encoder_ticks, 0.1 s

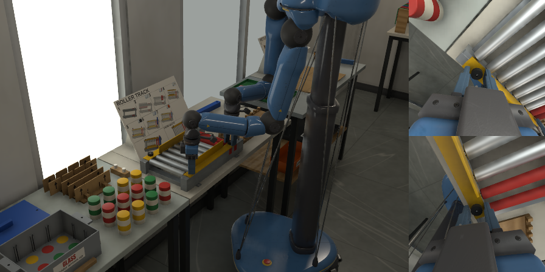R joints -48 -8 110 0 -102 6, 282 12 82, 0 0 -100, 68 -73 0, 32. L joints 5 4 97 0 -101 -5, 457 249 82, 0 0 -100, -1 -100 0, 32. Torso joints 777. Base. Camera 454 1848 1081, -3 -88 -47, -100 2 2
1497,1955,3300,2048,892,2111,32,2104,2088,3156,2046,901,1987,32,777,0,0,2048

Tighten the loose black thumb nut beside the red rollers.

1498,1956,3301,2050,890,1781,32,2104,2089,3155,2046,900,2317,32,777,0,0,2048
